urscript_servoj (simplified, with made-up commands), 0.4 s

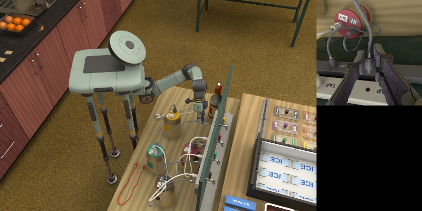R joints -6 119 62 86 65 104 113, 556 -370 368, 6 -23 -97, 44 88 -18, 16. Torso joints 541. Base. Camera 313 -1534 1822, 0 67 -75, 100 -4 -4
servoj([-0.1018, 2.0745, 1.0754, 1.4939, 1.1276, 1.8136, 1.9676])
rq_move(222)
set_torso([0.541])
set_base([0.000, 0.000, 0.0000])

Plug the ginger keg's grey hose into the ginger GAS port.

servoj([-0.0449, 2.0713, 1.1920, 1.4998, 1.1586, 1.8184, 1.8869])
rq_move(255)
set_base([0.000, 0.000, 0.0001])
